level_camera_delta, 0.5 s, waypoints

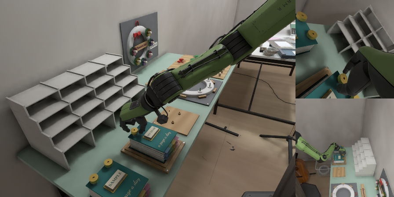R -70 437 496, -1 97 24, -99 -4 14, 17, tips 15 24 125, 15 69 125, 7 43 73, -10 40 65. Base. Camera 518, -3 53 85, 100 5 0

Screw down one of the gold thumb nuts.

R500501499508487497495t500505500i500496500m500500501r500500500 B500500500
